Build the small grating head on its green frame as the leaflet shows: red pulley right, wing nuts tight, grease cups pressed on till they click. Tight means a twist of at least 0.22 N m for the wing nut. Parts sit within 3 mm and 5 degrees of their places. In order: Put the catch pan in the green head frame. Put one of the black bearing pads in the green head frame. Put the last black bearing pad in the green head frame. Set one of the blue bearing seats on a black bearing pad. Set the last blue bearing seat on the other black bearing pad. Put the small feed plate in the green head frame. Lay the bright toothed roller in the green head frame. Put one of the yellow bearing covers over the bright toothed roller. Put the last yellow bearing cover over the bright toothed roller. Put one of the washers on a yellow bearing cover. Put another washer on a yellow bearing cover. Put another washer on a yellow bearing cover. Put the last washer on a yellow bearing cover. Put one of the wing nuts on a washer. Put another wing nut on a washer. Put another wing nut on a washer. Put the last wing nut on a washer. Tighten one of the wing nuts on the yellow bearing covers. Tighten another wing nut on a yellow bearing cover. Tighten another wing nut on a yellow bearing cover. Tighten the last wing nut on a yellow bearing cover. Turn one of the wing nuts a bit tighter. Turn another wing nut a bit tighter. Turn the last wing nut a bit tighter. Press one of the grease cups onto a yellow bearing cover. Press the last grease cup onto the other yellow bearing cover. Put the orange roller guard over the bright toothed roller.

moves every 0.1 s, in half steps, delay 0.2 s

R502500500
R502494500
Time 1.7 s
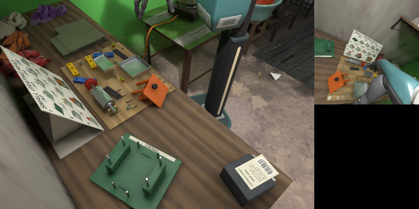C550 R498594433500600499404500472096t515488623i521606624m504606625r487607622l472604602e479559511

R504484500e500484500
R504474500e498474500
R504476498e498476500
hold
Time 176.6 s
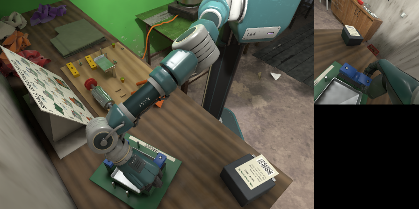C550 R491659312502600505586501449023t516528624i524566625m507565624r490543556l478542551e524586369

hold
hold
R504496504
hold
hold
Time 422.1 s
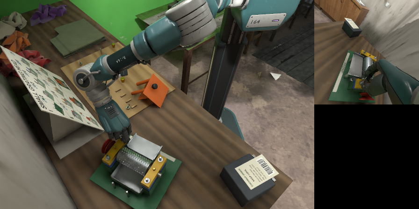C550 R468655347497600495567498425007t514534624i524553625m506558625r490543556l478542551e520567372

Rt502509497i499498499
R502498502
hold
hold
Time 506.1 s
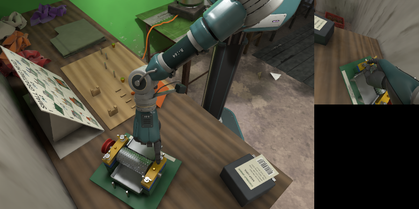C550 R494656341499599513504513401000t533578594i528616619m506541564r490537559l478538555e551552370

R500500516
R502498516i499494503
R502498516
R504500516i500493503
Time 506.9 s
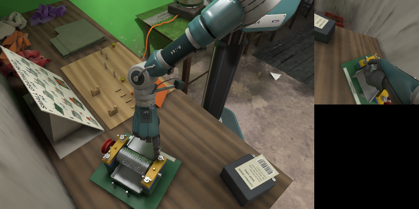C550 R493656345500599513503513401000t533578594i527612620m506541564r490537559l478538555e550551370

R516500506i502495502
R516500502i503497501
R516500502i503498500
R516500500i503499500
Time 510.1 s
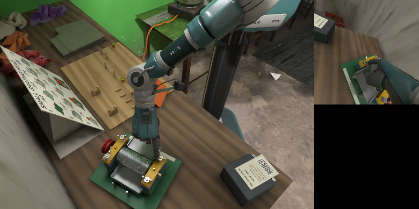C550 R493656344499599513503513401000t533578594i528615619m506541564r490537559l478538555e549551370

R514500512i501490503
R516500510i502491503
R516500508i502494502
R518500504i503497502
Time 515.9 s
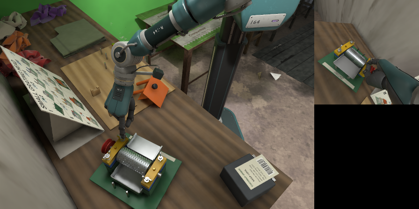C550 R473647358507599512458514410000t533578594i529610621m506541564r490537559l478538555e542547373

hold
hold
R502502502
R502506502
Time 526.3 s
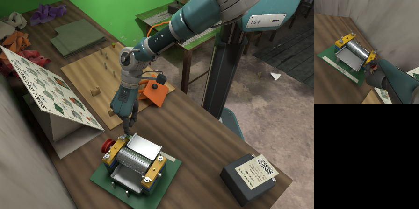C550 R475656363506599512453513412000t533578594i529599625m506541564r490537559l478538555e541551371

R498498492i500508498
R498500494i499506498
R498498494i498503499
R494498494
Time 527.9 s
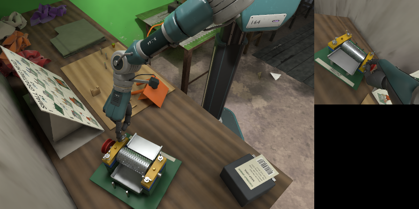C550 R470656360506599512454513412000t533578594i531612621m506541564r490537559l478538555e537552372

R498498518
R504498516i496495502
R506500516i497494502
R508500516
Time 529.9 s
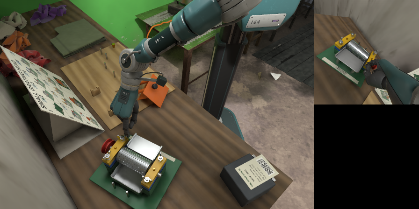C550 R475656362506599512453513413000t533578594i529601624m506541564r490537559l478538555e541551371

R494498492i501507497
R494498492i501508497
R492498494i500509497
R490498498i500510496
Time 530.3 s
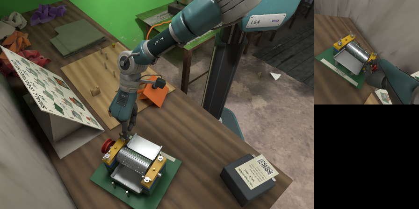C550 R474656360506599512454514412000t533578594i530603624m506541564r490537559l478538555e541551371

R488498502i500510496e480500505
R488498502i499510496
R488496502i498507497
R488498508i497505498
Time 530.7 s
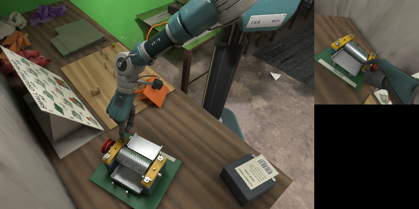C550 R472656359506599512454513412000t533578594i532610621m506541564r490537559l478538555e539552371

R490498510i496503499
R492498512i496503499
R494498512i497500500
R498498514i498498501
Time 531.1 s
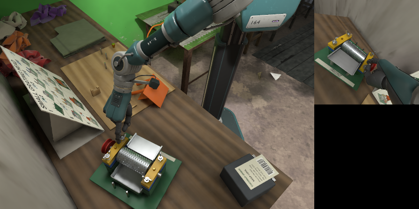C550 R470656360506599512454513412000t533578594i530618617m506541564r490537559l478538555e536552372

R502498514i499496502
R504500514i499495503
R504500514i500493503
R504498512i501491504
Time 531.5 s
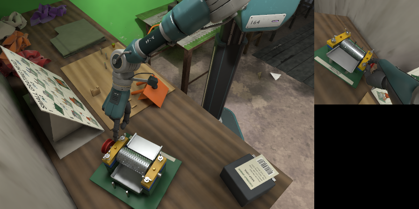C550 R469656362506599512453513413000t533578594i527619617m506541564r490537559l478538555e535552372

R506498512i501494502
R510498510i501497501
R510498510
R510498508
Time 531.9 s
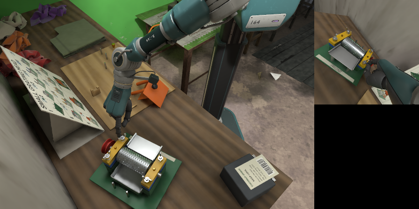C550 R470656364506599512453513413000t533578594i528610621m506541564r490537559l478538555e535551372

Ri502500500
Ri502499501
hold
Ri502500500
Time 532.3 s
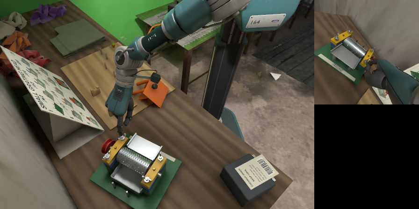C550 R471656365506599512453513413000t533578594i528610621m506541564r490537559l478538555e536551372

R504500502i502500500
R508500502
R514500502
R516498500
R514498500i501501499
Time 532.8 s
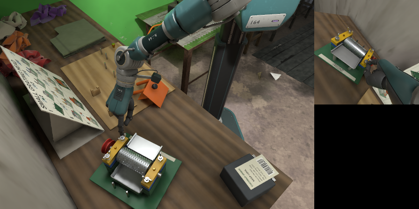C550 R471656365506599512453513413000t533578594i528609622m506541564r490537559l478538555e537551372

R512498498i502502499
R514498494
R514498490
R514498490i505502499
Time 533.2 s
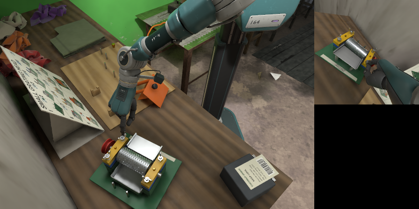C550 R473656365506599512453513413000t533578594i527609621m506541564r490537559l478538555e539551372

R510498488
R504498488i505503499
R500498488i503504498
R500500488
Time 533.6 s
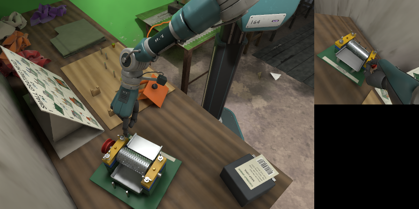C550 R475656363506599512453513413000t533578594i529608622m506541564r490537559l478538555e541550372

R500500488
R496500490i502508497
R492498492
R490498494i500507498
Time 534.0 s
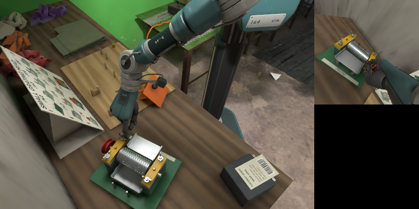C550 R475656360506599512453513413000t533578594i531607622m506541564r490537559l478538555e541551371

R490496496
R490498500
R490498502i498504498
R490498504i497502499
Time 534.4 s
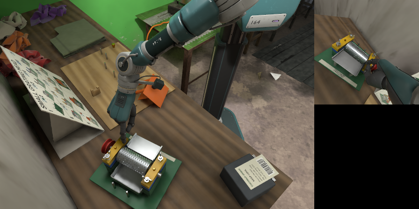C550 R473656359506599512454513412000t533578594i532612621m506541564r490537559l478538555e539551371

R488498504
R488498506i496501499
R492498510
R494498514i495501500
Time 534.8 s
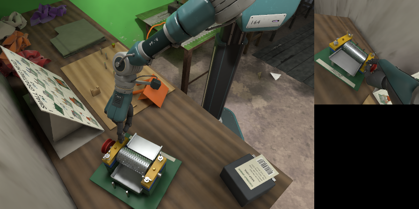C550 R471656359506599512454513412000t533578594i531612621m506541564r490537559l478538555e537552372

R494498514
R494498516i495500500
R496498518i495498501
R498498518i495497501
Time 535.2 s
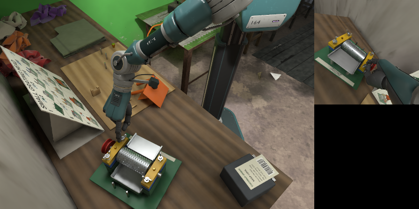C550 R470656360506599512455513412000t533578594i531614620m506541564r490537559l478538555e536552372

R501498520
R503498522i494495502
R505498520i494491504
R502498502500500500500i494488505
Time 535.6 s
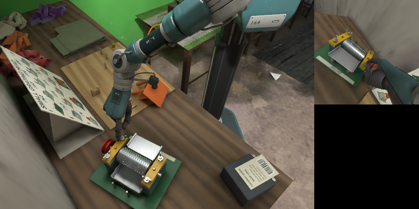C550 R470657362506599512455513412000t533578594i531618618m506541564r490537559l478538555e535552372

Ri494486506
Ri495487505
Ri497490504
Ri497489504
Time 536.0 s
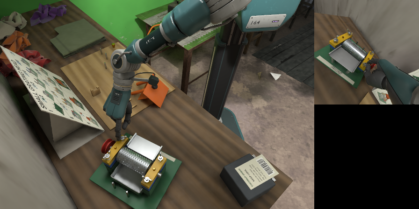C550 R470656361506599512456513411000t533578594i528615619m506541564r490537559l478538555e535552372

Ri497489504
R498490508i497488504
R494466502i497487505
R484446486i497487505
R461448455500504502500i498488504
R446470431500504500500i502502499
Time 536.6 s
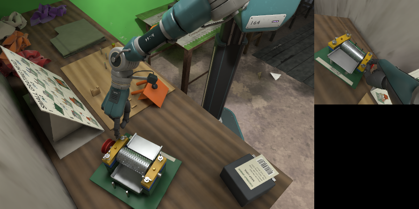C550 R468652361506599512455514412000t533578594i526607622m506541564r490537559l478538555e536550373

R454504441500504500500i503507497
R473524467i503508497
R494518488i502505498
hold
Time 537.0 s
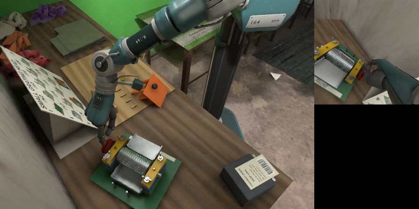C550 R459649349506599512453514413000t533578594i528606622m506541564r490537559l478538555e533551373

Ri500501500
hold
hold
hold
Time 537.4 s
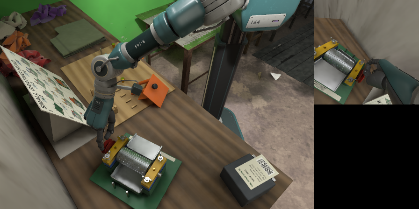C550 R458650348506599512453513413000t533578594i529610621m506541564r490537559l478538555e532554372

hold
R502498502
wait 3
R502502500
R502506500
R502510500
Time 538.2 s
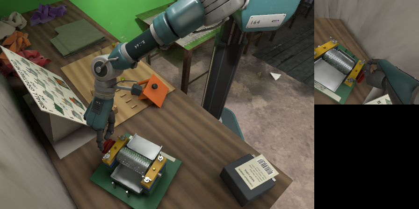C550 R458650348506599512453513413000t533578594i529610621m506541564r490537559l478538555e532554372

R502510500
R504510500
R504508500
R502508502
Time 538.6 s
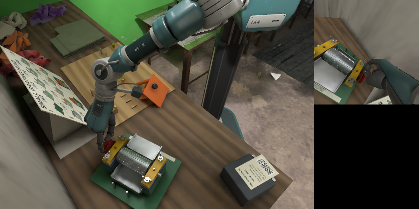C550 R458653347506599512453513413000t533578594i529610621m506541564r490537559l478538555e531555372

R502508502
R506506504
R512502506
R514500508
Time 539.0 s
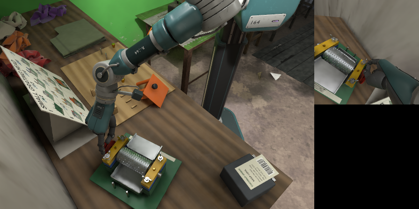C550 R458655347506599512453513413000t533578594i529610621m506541564r490537559l478538555e531556371

R514498508
R512498506
R512498502
R514498500i501500500
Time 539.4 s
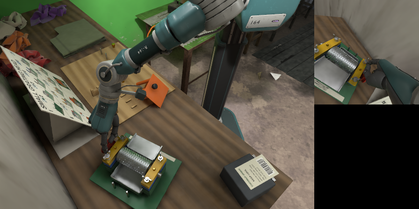C550 R461655348506599512453513413000t533578594i528610621m506541564r490537559l478538555e532556371

R514498500500498498500
R514498498i502500500
R514498496
R514498492i503500500
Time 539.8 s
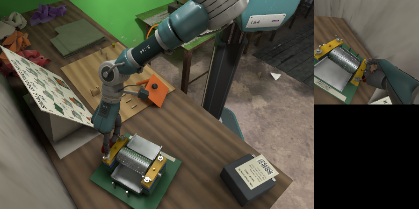C550 R463655348507599512453513413000t533578594i527610621m506541564r490537559l478538555e534555371

R514500490500498500500i504500500
R514500488
R512500486
R500498504500500500500i506503499
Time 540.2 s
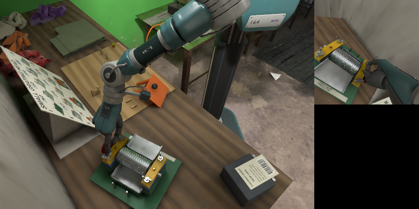C550 R464655347506599512452513413000t533578594i525608622m506541564r490537559l478538555e535555371

Ri506504498
R496498508i504504498
hold
Ri501504499
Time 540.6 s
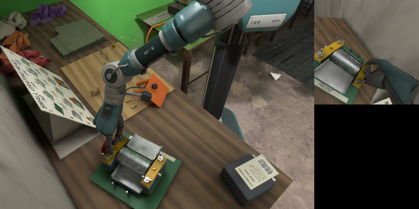C550 R464655347506599512452514414000t533578594i531608622m506541564r490537559l478538555e536555370

Ri501504499
R500498504
R498498510498498500500i500504498
R496500512498496500500
Ri497503499
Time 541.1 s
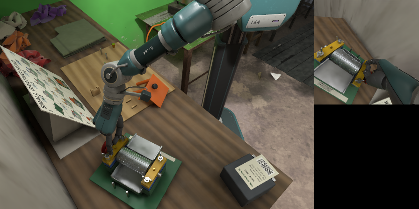C550 R464655347506599512452514413000t533578594i533609622m506541564r490537559l478538555e536555371

Ri495501500
hold
Ri494500500
R500498502i496500500
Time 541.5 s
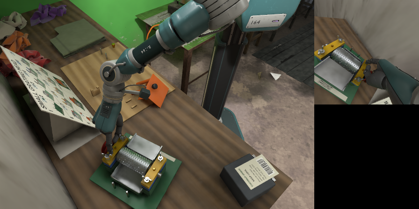C550 R464655348506599511454513412000t533578594i533612620m506541564r490537559l478538555e534555371

R504498500i495499500
R506498498i495499500
R508498496i494499501
R506498492
R506500492i496499501
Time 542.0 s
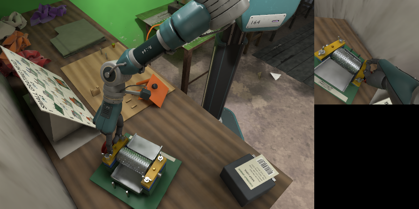C550 R464655347506599511454513412000t533578594i530611621m506541564r490537559l478538555e535555371

R506500490i498501500
R504502490i499503499
R500502490
R498500490i500504498
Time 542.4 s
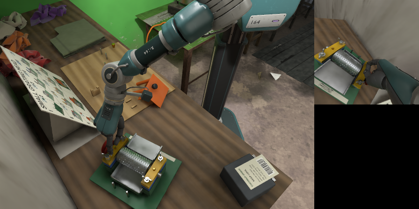C550 R465655346506599511454513412000t533578594i525606623m506541564r490537559l478538555e536555370

R496500490i501508497
R494500490i502510496
R492500492i503512496
R488500494i503513495
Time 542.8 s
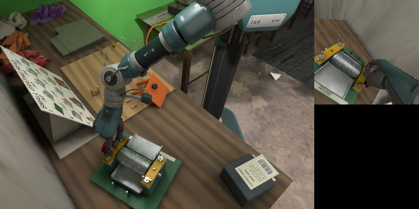C550 R465655343506599511454513412000t533578594i525602624m506541564r490537559l478538555e536556370

R486498496
R488498500i500509496
R490496502
R490496506
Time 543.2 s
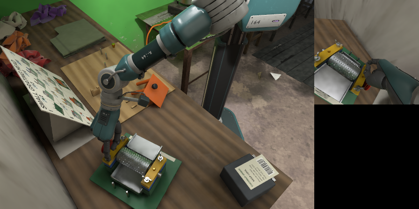C550 R463655342506599512454513412000t533578594i530611621m506541564r490537559l478538555e534558370

R490498508i498504498
R490500508
R492498510i497500501
R496498512i498497502
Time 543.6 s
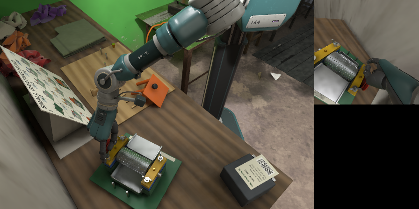C550 R460655342506599511454513412000t533578594i531618617m506541564r490537559l478538555e533558370

R500498512i499496502
R500498512i500492504
R500498512
R502498514i501495502
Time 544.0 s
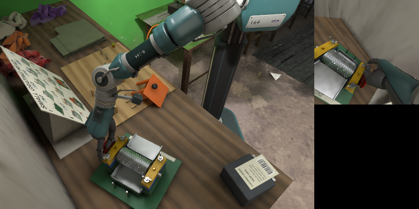C550 R459655344506599511453513413000t533578594i528617619m506541564r490537559l478538555e531558371

R506498514
R508498512
R508498512
R510500510
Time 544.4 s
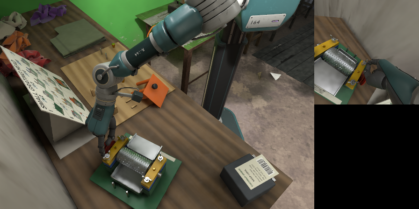C550 R459655346506599511453513413000t533578594i528610621m506541564r490537559l478538555e531557371

R512500508
R514500506
R514498504
R514498504i502499500
